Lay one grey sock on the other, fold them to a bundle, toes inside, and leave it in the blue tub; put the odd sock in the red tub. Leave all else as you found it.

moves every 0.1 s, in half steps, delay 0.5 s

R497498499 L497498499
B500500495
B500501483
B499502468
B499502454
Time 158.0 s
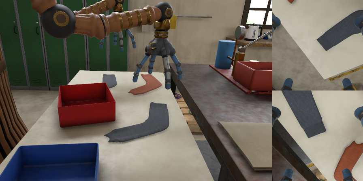C521 R528571482500600500473500596196t500390679i609500679m500609679r391500679e436510432 L472557598500600500527500404195t500610679i610500679m500390679r390500679e380519561

B499503442
B499503435
B499503433
B499503435
B499503440
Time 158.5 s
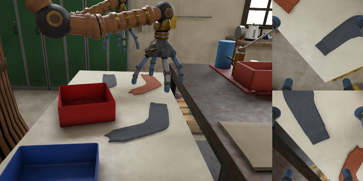C521 R526571466500600500482500598196t500390679i609500679m500609679r391500679e430510425 L482557587500600500518500402195t500610679i610500679m500390679r390500679e386519558

B499503450
B499502463
B499501479
hold
hold
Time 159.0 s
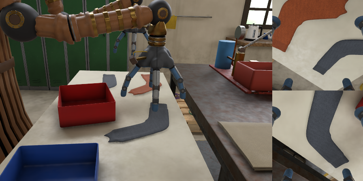C521 R515571424500600500506500600196t500390679i609500679m500609679r391500679e412510408 L501557552500600500494500400195t500610679i610500679m500390679r390500679e402519548

hold
hold
hold
R486502499500498500500t500502500i498500500m500498500r502500500 L503504485t500498500i498500500m500502500r502500500
R472508499500496500500t500508500i492500500m500492500r508500500 L512510467t500492500i492500500m500508500r508500500
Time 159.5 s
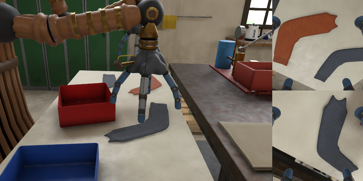C521 R510571413500600500513500599196t500390679i609500679m500609679r391500679e406510404 L505557541500600500487500401195t500610679i610500679m500390679r390500679e406519544

R466512500500490500500t500512500i488500500m500488500r512500500 L519516451t500488500i488500500m500512500r512500500
R464514501500484500500t500510500i489500500m500489500r511500500 L523520442t500490500i489500500m500511500r511500500
R464514501500482500500t500508500i489500500m500489500r511500500 L525522437t500492500i489500500m500511500r511500500
R466512500500480500500t500505500i489500500m500489500r511500500 L526522434t500495500i489500500m500511500r511500500
R468512499500478500500t500505500i489500500m500489500r511500500 L525522432499498498500t500495500i489500500m500511500r511500500
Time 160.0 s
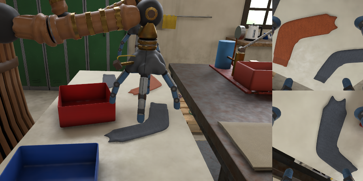C521 R508572413500600500512500599193t500394679i606500679m500606679r394500679e404511404 L507558538500600500487500401193t500606679i606500679m500394679r394500679e407518544

R470512500500478500500t500506500i489500500m500489500r511500500 L528524433t500494500i489500500m500511500r511500500
R470512500500480500500t500508500i489500500m500489500r511500500 L528524433t500493500i489500500m500511500r511500500
R470510500500480500500t500508500i489500500m500489500r511500500 L526522434t500492500i489500500m500511500r511500500
R471512502498478501500t500509500i489500500m500489500r511500500 L526522434499498498500t500491500i488500500m500512500r512500500
R473514501498478501500t500509500i489500500m500489500r511500500 L527522431t500491500i488500500m500512500r512500500
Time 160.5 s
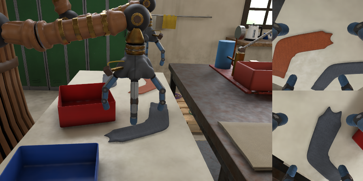C521 R499576413500600500493500600160t500408679i587500679m500587679r413500679e394516407 L514565520499600500487500401160t500592679i587500679m500413679r413500679e414516539

R473516501500480500500t500509500i488500500m500488500r512500500 L526524434t500491500i488500500m500512500r512500500
R473516501500480500500t500509500i488500500m500488500r512500500 L525528437t500491500i488500500m500512500r512500500
R470520500500480500500t500509500i488500500m500488500r512500500 L523534438t500491500i488500500m500512500r512500500
R473522501500480500500t500511500i487500500m500487500r513500500 L523538442t500489500i488500500m500512500r512500500
R474526503500484500500t500512500i487500500m500487500r513500500 L518544454t500488500i487500500m500513500r513500500
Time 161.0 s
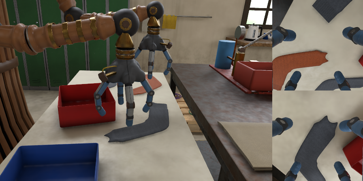C521 R491580413500600500473500596130t500421679i570500679m500570679r430500679e387518410 L522572501499600501489501401129t500579679i570500679m500430679r430500679e423511532

R478528501500486500500t500512500i487500500m500487500r513500500 L513548466t500488500i487500500m500513500r513500500
R480528501t500513500i487500500m500487500r513500500 L507548480t500487500i487500500m500513500r513500500
R489526501t500513499i487500499m500487499r513500499 L504542491t500487500i487500500m500513500r513500500
R494522501t500513499i488500499m500488499r512500499 L499534498t500487500i488500500m500512500r512500500
R495518503t500513500i494500500m500494500r506500500 L498524501t500487500i494500500m500506500r506500500
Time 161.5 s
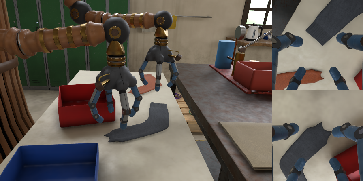C521 R485585413500600501457500590098t500436679i553500679m500553679r447500679e381520413 L529581486499600501489501401099t500565679i554500679m500447679r447500679e432505526

R496510502t500511500i496500500m500496500r504500500 L496512502499498498500t500487499i496500499m500504499r504500499
Rt500502500 Lt500496499i493500498m500507498r507500498
Rt500506497i487500495m500487495r513500495 Lt500490495i481500491m500519491r519500491
Rt500502500i499500500m500499500r501500500 L499498503t500496500i500500501m500500501r500500501
Rt500503501 Lt500492497i492500496m500508496r508500496
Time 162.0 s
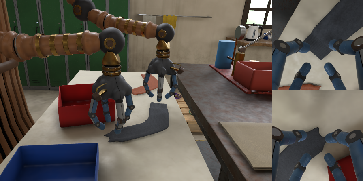C521 R482593413500600501453499588056t500459679i534500679m500534679r466500679e377521416 L531593482499600501489500401056t500542679i534500679m500466679r466500679e437501522

Rt500502501 Lt500504502i510500504m500490504r490500504
Rt500505498i493500497m500493497r507500497 Lt500502502
R496496502t500502500i501500500m500501500r499500500 L496496502
Rt500500501
Ri505500502m500505502r495500502
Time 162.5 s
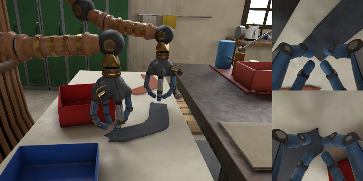C521 R482594413500600501453499588044t500466678i529500678m500529678r471500678e377521416 L531594482500600500490500401035t500530677i525500676m500475676r475500676e436501522

hold
hold
R500516500 L498514501
R503534501497498499500 L499532503
R503540501 L501540502
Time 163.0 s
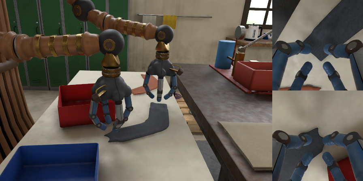C521 R482594413500600501453499588043t500468679i531500679m500531679r469500679e377521416 L531594482500600500490500401044t500532679i532500679m500468679r468500679e436501522

R501534502 L500534500
R498526501 L496526502499502498500
R496516502 L496516502
R496508502 L496506502
hold
hold
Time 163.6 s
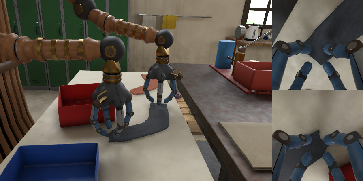C521 R483601413500600500452500588044t500468679i531500679m500531679r469500679e378521415 L531601482499600500490500401044t500532679i532500679m500468679r468500679e439499520

hold
Rm500502501r498500501 Lr499500501
hold
R498504501t500505500i495500500m500497501r503500501 L496504500t500496500i496500500m500505500r504500500
R502502504 L496504497
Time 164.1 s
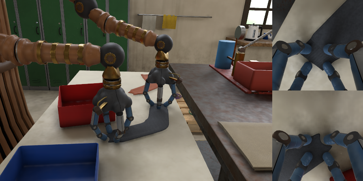C521 R483604413501600500452500588043t500468679i531500679m500531678r469500678e378521415 L531603482500600500489500401043t500531678i531500678m500468679r469500678e440498520

R503502505t500505500i495500500m500496501r504500501 L496504497t500496500i496500500m500505500r504500500
R502502504t500505500i495500500m500495500r504500500 L495502496t500496501i496500501m500505500r504500501
R502502504t500505500i495500500m499496500r504500500 L495502496t500497501i496500501m500505500
R502502504t500506500i494500500m499495501r504500501 L495502496t500496501i496500501m500505500r504500501
R505502504t500506500i494500500m499496501r504500501 L493504495t500495500i495501500m500505500r505501500
R505502504t500506500i494500500m500496501r504500501 L494504494t500495500i495501500m500505500r505501500
R503504505t500506499i494500499m500495500r504500500 L495504496t500495500i495501500m500506500r505501500
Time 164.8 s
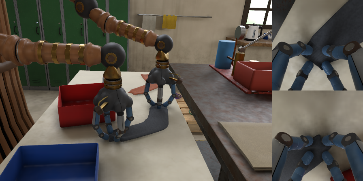C521 R483604413500600500452500588033t500474679i526500679m501526679r474500678e379521415 L531604481500600500489500401033t500526678i527500678m500473679r473500678e440498519

R502504504t500506499i494500499m499495500r504500500 L495504496t500496500i495500500m500506499r504500500
R502502504t500505499i494500499m499495500r504500500 L494504497t500496500i495500500m500506499r504500500
R503502505t500505500m499495500r504500500 L494504497t500496500i495500500m500506499r504500500
R505504504t500505500i494500499m499495500r505500500 L495504496t500496500i495500500m500505500r504500500
R505504504i493501499m499500499r505500500 L495504496t500496500i495501500m500506499r505501500
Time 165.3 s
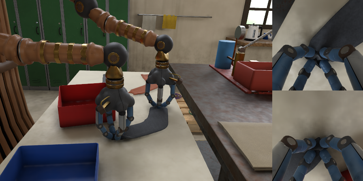C521 R485604414500600500452500588016t500483679i518500679m501518679r481500679e381521414 L531603479500600500489500401018t500518679i519500679m500480679r481500679e440497519

Rt500501499i492502499r501499500 L494504497t500495500i499501500m500502499r505501500
Ri491501499m500500499r500499499 Lt500498499i496501498m500505498r503501499
R499504503i490501499 Lt500487492i480501488m500522488r519501489
R499502503i490501499m501499500 L496502500t500476484i464502476m500537475r533501476
R499490503t500513492i481501487m501484490r518499490 L496488500t500469477i455501464m500546463r543501465
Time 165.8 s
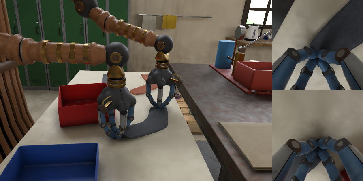C521 R486603415500600500452500588007t500487680i515498680m501513680r485501679e382520413 L531603478501600500489500401009t500513679i514499679m500485680r485499679e441497518

R499468503t500524485i467500472m501469478r533500478 L496466502
R498440501t500531478i458500459m501459467r542500467 L497440504i457500465
R496418502i459499462m501463470 L495418503r540501466
R497410504i459499463 L496408502t500470478
R497410504 L496408502e505498509
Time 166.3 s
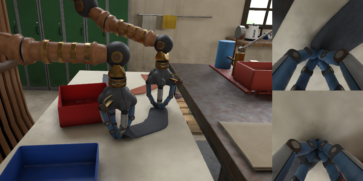C521 R486603415500600499452500588009t500487680i508500683m500515680r484500679e383520413 L531603477500600500489500401005t500512679i512500680m500487680r488499679e440498518

R499418503 L498418501e510494506
R498432501 L501434502
R498454501 L498454501
R498478501 L498478501
L496494502
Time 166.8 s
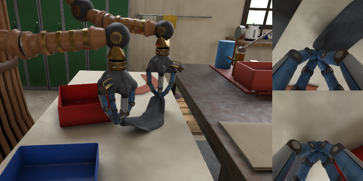C521 R487584415501600499452501588001t500490678i507501680m499511676r487502678e381520413 L530584477501600500489500401004t500511679i512500679m500488680r490499678e435502521

hold
hold
hold
hold
hold
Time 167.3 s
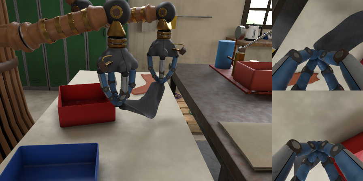C521 R486571415501600499452501588001t500490678i507501680m499511676r487502678e383520412 L531571477501600500489500401004t500511679i512500679m500488680r490499678e435502522

Lr539501467
hold
hold
hold
hold
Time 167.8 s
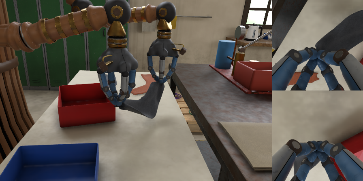C521 R486571415500600500452500588001t500490678i507501680m499511676r487502678e383520412 L530571477500600500489500401004t500511679i512500679m500488680r490499678e435502522

R491496521 L489496522500498500500
R482494542500498500500 L476494545
R474492562 L465492566500498500500
R469488573500496500500 L457490580500496500500
R465490582500494500500 L454492591500494500500
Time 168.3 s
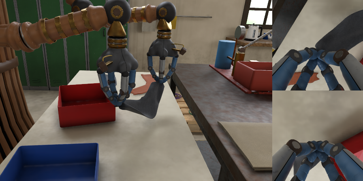C521 R486571415500600500452500588001t500490678i507501680m499511676r487502678e383520412 L530571477500600500489500401004t500511679i512500679m500488680r490499678e435502522

R463494583500494500500 L453494594500494500500
R464496585500494500500 L450496593501494502500
R465498582500494500500 L450498593501494502500
R465500582501494502500 L450500593501492502500
R465498582501492502500 L450500593501492502500
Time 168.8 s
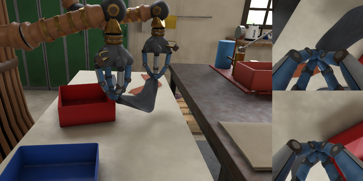C521 R481570430500600500450500586001t500490678i507501680m499511676r487502678e378521418 L522569492501600500492500400004t500511679i512500679m500488680r490499678e423511531

R465498582500492500500 L450500593501492502500
R463500583500492500500 L450500593501492502500
R463500583500494500500 L450500593503492501500
R463498583503494501500 L450498593503492501500
R465498582503492501500 L449498591501492502500
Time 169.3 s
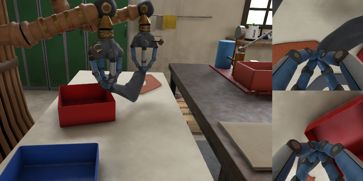C521 R471569453500600499445501583001t500490678i507501680m499511676r487502678e374522424 L509569518501600499498499400004t500511679i512499679m500488680r490499678e406518539

R465500582502492499500e523498497 L448500589501492502500
R465502582502492499500e529496496 L448502589501494502500
R467502582503494501500e532494501 L449502591501494502500
R466502584503494501500 L451502590503494501500
R465504582503494501500 L450506588503494501500
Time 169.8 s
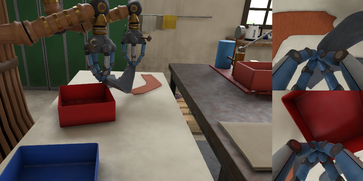C521 R462569476500600499439501579001t500490678i507501680m498511676r487502678e374522427 L496569544501600499505499400004t500511679i512499679m500488680r490499678e392522544

R467506574 L454506579501494502500
R472506565503496501500 L460506569
R477504551 L468504554503498501500
R483502536 L475502538
R489502517 L485500519502498499500
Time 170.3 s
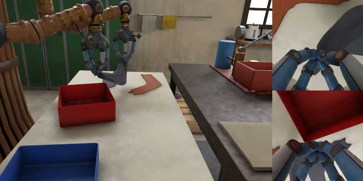C521 R453570500500600499434501575001t500490678i507501680m498511676r487502678e382521428 L482570569500600499511499401004t500511679i512499679m500488680r490499678e382523547

R496500505502500499500
R499498498 L499498498
hold
hold
hold
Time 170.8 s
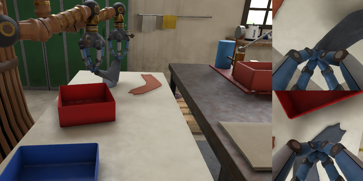C521 R446572515500600499432500574001t500490678i507501680m498511676r487502678e389519430 L473571586500600500514500401004t500511679i512499679m500487680r490499678e379523548

R498498496 L498498496
hold
R498500496
R498500496
hold
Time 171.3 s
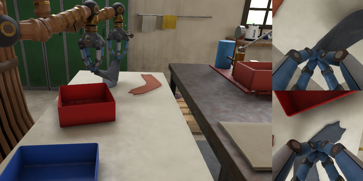C521 R446572515500600500432500574001t500490678i507501680m498511676r487502678e389519430 L473572586500600500514500401004t500511679i512499679m500488680r490499678e379523548

hold
hold
R496502497 L498500496
R495520498 L496520497
R493542499 L495542498
R487554500 L488554502
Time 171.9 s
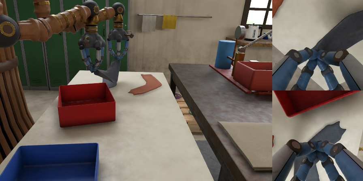C521 R447572515500600500432500574001t500490678i507501680m498511676r487502678e388519430 L473572585500600500514500401004t500511679i512499679m499487680r490499678e379523548

R481556503 L482556505500500500500
R473554505 L474554507
R466552509 L466550509
R463550511 L463548511
R463546511 L461546512
R463542511 L463542511
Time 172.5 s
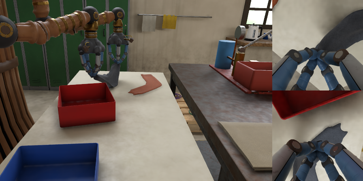C521 R445581515499600500432500574001t500490678i507501680m498511676r487502678e384520431 L472581586499600500514500401004t500511679i512499679m499487680r490499678e376524547

R465536510 L465536510
R473526508502498499500 L472526506
R480518504 L481516503
R489508501 L489508501
hold
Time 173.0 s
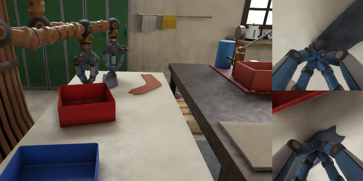C521 R436596518500600499432500574001t500490678i507501680m498511676r487502678e378521432 L463596589499600500514500401004t500511679i512499679m499487680r490499678e368523546

hold
hold
hold
R490498490t500527480i461499466m502466472r538498470 L496496509t500472479i459501466m501543465r538501468
R483494484t500512489i478499480m502481485r522498483 L494492519t500487488i475501480m501526479r522501481
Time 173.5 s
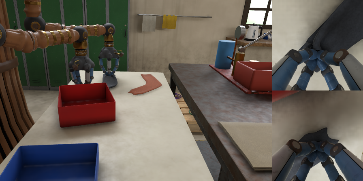C521 R431601520500600500432500573001t500490678i507501680m498511676r487502678e375522433 L458601591500600500514500401004t500511679i512499679m499487680r490499678e365523545

R483488486t500487499i511499495m502511498r492498496 L494486519t500515499i507501495m501493494r490501496
R487482489t500470501i531499500m501528502r473499501 L496480514t500533502i528500499m501472499r470500500
R490476494t500470503i530500501m502535505r469499503 L494468514t500530502i531500501m500468501r467500503
R495474498t500480501i527500503m500525504r476500504 L493460520t500518501m500475503
R497482499t500494500i513500501m500510502r491500501 L493474513t500504499i510500501m500491501r491500501
Ri506500501 L497490504r499500500
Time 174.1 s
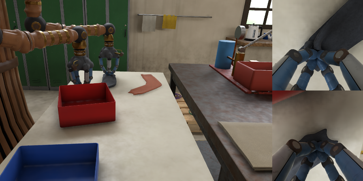C521 R429601518500600501432500573002t500489677i508500678m498510675r487501677e368523433 L458600594500600500514500401006t500512677i513500679m500487679r489500677e365523546

Lt500499500i499500500
hold
R496500497t500503500i498500500m500497500r502500500 L496496502
R493514499t500505500i496500500m500495500r504500500 L490478528
R489528501t500505500i496500500m500495500r504500500 L481458553
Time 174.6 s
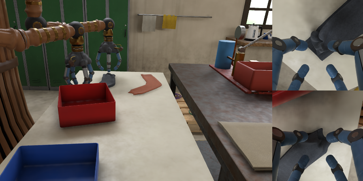C521 R427595518500600500432500573066t500457679i542500678m500543679r457500679e366523433 L457594598500600500514500401066t500543678i543500678m500457679r457500679e366523546

R489532501t500505500i496500500m500495500r504500500 L481456558
R493528499t500505500i496500500m500495500r504500500 L483464552
R496522500500502500500t500505500i496500500m500495500r504500500 L484474543
R497514499t500505500i495500500m500495500r504500500 L489480531502500499500
R500506500500500500500t500505500i495500500m500495500r504500500 L494488514
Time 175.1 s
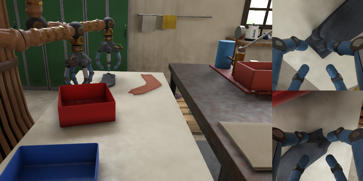C521 R427598518500600500432500573059t500461679i540500679m500540679r460500679e366523433 L455591602500600500514500401065t500542679i542500678m500457679r458500679e368523547

R500504500t500505500i495500500m500494500r503500501 L496494502
R500504500t500505500i495500500m500494500r502500501
R500504500t500505500i495500500m500494500r502500501
R501504502t500505500i495500500m500494499r502500501
R501504502t500505500i495500500m500494499r502500501
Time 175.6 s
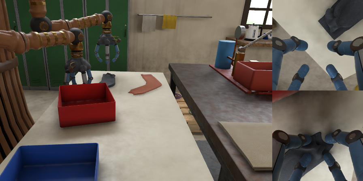C521 R426603518500600500432500574044t500469679i534500679m500532679r466500678e367523433 L452583614500600500514500401065t500542679i542500678m500457679r458500679e372523548

R501504502t500505500i495500500m500495500r502500502
R501504502t500505500i495500500m500496500r502500502
R501504502t500505500i495500500m500495500r502500502
R501504502t500505500i494500500m499495500r502500501
R501504502t500506500i494500500m499495500r503500501
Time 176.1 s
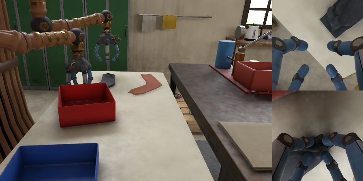C521 R427604519500600500432500574027t500477679i526500679m500524679r472500677e370523433 L452583614500600500514500401065t500542679i542500678m500457679r458500679e372524548

R501504502t500506499i493500499m499494499r503500501
R501504502t500507499i493500499m499494499r503500501
R503506501t500502499i492500499m499494499r503500501
R504506503i492500498m499498499r498500501
R504506503t500509495i488500493m499489494r507499496
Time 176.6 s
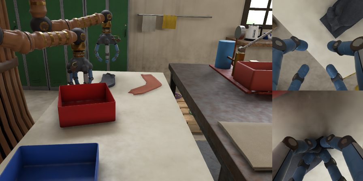C521 R428603521500600500432500574014t500484680i520500680m501518679r478500678e373522433 L452583614500600500514500401065t500542679i542500678m500457679r458500679e372524548

Rt500521488i473500482m499474483r523499486
Rt500530480i461500469m500461470r535500475
R497502499t500530478i459501466m501458467r537499472
R497494499i462502469
R501476502m501459468
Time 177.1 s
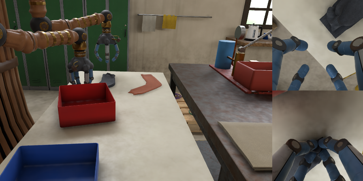C521 R430603522500600500432500574010t500486680i516500681m500515680r481500678e376522433 L452583614500600500514500401065t500542679i542500678m500457679r458500679e372524548

R508456507498498501500
R527442520496488500500e576482507
R542440532493478499500
R551452541489472501500
R554466546488470504500
